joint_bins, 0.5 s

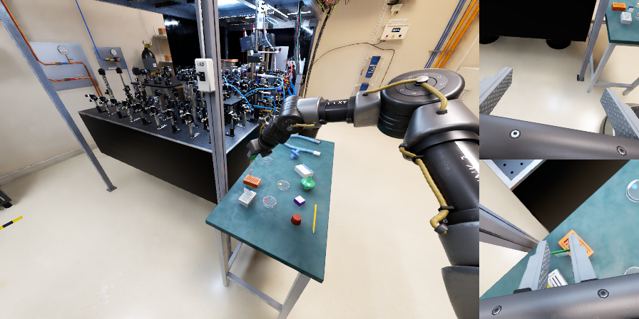R joints 116 24 -123 88 -41 -3 -44, 716 -158 199, 58 23 -78, 37 -93 1, 24. L joints 88 120 -52 116 -64 42 -111, 305 552 347, 71 -44 -55, -62 -77 -18, 110. Torso joints 601. Base. Head -8 34. Camera 138 -13 575, 82 -12 -56, -15 -99 0

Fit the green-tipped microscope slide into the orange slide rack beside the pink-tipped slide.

119 133 119 88 161 192 48 45 128 128 128 128 128 128 128 255 129 128 128 128 128 128
